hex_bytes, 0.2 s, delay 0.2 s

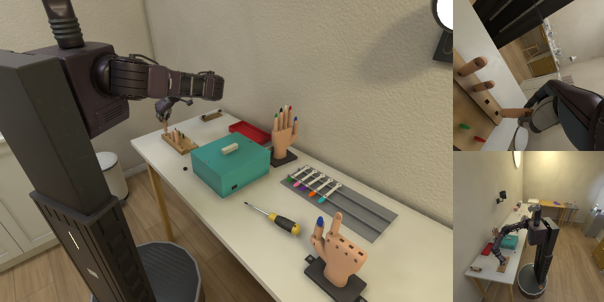R -316 536 1080, -25 91 33, -79 0 -61, 6, tips 13 25 104, 13 50 105, 6 37 59, -8 34 53, -17 33 48. Base. Camera 644, -2 56 83, 100 4 0

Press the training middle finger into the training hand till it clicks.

96274D6198B58009A4FFF8008008008008008008018027D98007FF7F47FD8057ED800800800
